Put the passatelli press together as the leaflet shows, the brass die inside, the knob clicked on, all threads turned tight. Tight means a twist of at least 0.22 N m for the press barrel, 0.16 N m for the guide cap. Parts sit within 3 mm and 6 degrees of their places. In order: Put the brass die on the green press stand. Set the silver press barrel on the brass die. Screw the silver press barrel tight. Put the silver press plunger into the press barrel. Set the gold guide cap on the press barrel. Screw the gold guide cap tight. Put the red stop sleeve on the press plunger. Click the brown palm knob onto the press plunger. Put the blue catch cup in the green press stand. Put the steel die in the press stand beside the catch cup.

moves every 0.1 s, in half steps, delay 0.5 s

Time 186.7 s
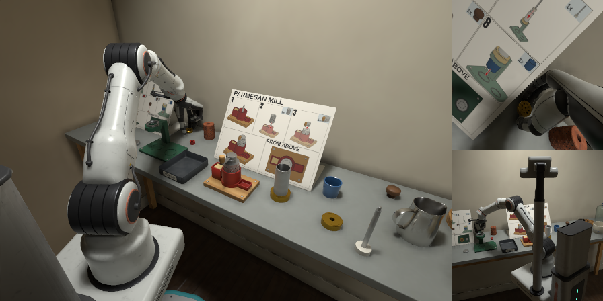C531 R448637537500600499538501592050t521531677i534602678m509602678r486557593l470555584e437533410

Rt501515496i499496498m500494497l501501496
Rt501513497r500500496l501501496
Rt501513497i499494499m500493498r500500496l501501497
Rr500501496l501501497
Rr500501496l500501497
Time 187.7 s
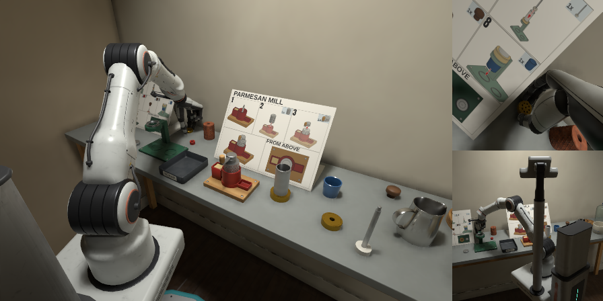C531 R448637537500600499538501592035t522539676i534595678m509596678r486557587l470557578e437533410

R484400425498496499500r499502499l500501499
R471388434501494498500
R456390429501494498500
R445404422501492498500r500502499
R429430412498490499500
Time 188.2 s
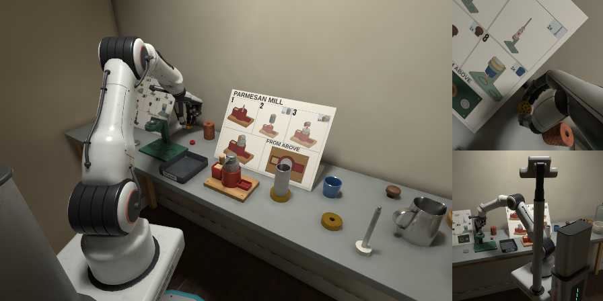C531 R448627533499600498538502593035t521539676i534595678m509596678r486558581l469559573e436527404

R420454409498490501500
R420466415498490501500
R430470424498490501500
R453490447
R473512470497496503500
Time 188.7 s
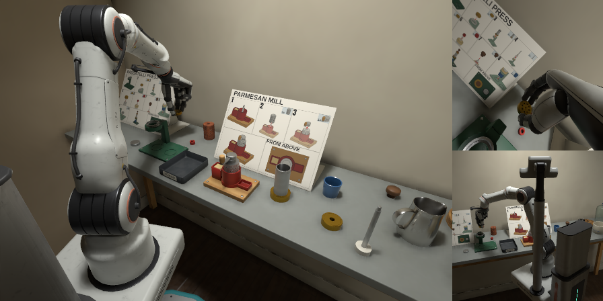C531 R439600513501600501533499594035t521539676i534595678m509596678r486560580l469560573e433512379

R491514489
R499504496
hold
hold
R501498498
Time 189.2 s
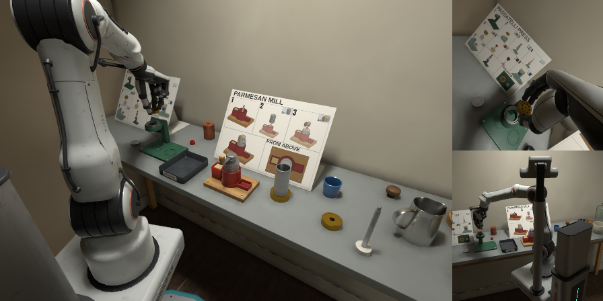C531 R420592492501600501526498597035t521539676i534595678m509596678r486561579l469560572e432506359

R501502498
R498506499501500498500
R498508499
R499508498
R501508498501500498500
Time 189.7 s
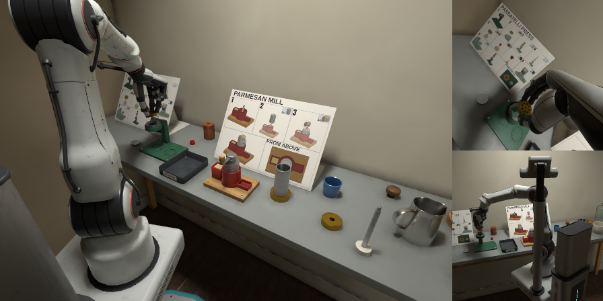C531 R419594491500600500525500597035t521539676i534595678m509596678r486561579l469560572e432506359

R499506498
R499506498
R499506498
R501508498499500498500
R501508498
